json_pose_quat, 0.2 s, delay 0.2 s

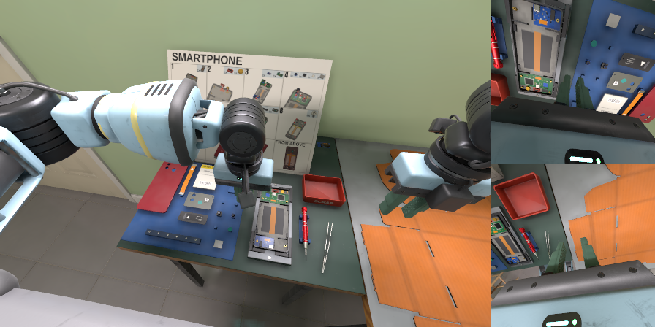R 436 -242 118, 0 0 -100, -1 -100 0, 30. L 460 51 46, 1 0 -100, 2 100 0, 12. Base. Head 9 49. Camera 222 12 442, 65 10 -75, 15 -99 0
{"right": {"position": [0.436, -0.242, 0.118], "rotation": [0.001, -1.000, 0.007, -0.002], "gripper": 0.030}, "left": {"position": [0.460, 0.051, 0.046], "rotation": [0.003, 0.010, 1.000, 0.000], "gripper": 0.012}, "base": [0.000, 0.000, 0.000], "head": [0.152, 0.849]}

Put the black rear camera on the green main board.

{"left": {"position": [0.428, 0.103, 0.043], "rotation": [0.001, 0.010, 1.000, 0.001]}}
